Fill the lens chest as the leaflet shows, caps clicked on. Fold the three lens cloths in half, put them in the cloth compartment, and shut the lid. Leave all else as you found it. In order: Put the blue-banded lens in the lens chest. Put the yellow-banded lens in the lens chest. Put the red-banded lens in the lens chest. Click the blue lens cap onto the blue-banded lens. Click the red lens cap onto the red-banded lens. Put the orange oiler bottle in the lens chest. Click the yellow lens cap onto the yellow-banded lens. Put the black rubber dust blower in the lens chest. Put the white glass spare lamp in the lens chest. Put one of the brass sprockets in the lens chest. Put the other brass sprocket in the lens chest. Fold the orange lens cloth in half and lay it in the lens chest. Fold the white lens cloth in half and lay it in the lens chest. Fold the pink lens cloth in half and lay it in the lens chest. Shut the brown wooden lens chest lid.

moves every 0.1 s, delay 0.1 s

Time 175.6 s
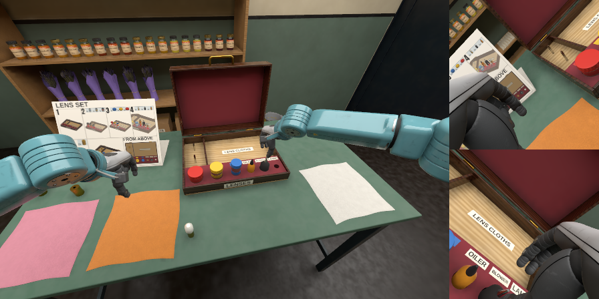C542 R542610370500600500487500599040t515520624i521575625m504575625e600546299 L436599325500600500508500400039t515490624i515417625m506456574e379566259 E495542

R466501469500505500500
R465504468499505500500
R464504468499504500500
R464503468500504500500
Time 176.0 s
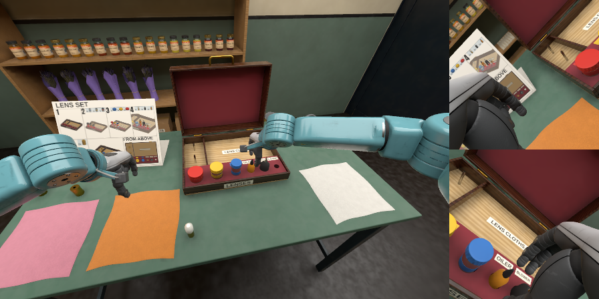C542 R528610358500600500494500600042t515518624i521575625m504575625e595546302 L436599325500600500508500400039t515490624i515417625m506456574e379566259 E495542

R465503467500504500500
R465504467500504500500
R465504468499505500500
R465503468499505500500
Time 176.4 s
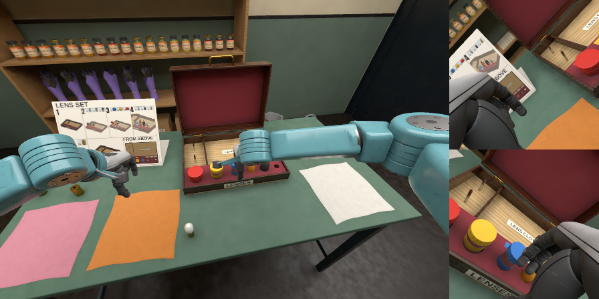C542 R511612343500600500501500600042t515518624i521575625m504575625e581550307 L436599325500600500508500400039t515490624i515417625m506456574e379566259 E495542

R465503467500504500500
R465503467500504500500
R465504468500504500500
R465503468500505500500
